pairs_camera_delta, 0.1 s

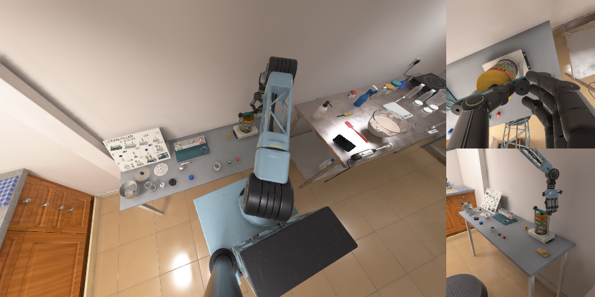R 298 -343 1286, 0 52 85, 100 8 -5, 27, tips 0 -23 175, 30 18 176, 0 27 179, -30 14 176. Camera 1201, 0 -52 -85

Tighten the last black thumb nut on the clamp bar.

position x=+0 y=-1 z=+0 rotation rx=+0.0 ry=+13.1 rz=+21.3 grip=-15 thumb thumb_x=+0 thumb_y=+9 thumb_z=-3 index index_x=+0 index_y=+0 index_z=+0 middle middle_x=+0 middle_y=-13 middle_z=-3 ring ring_x=+0 ring_y=+0 ring_z=+0
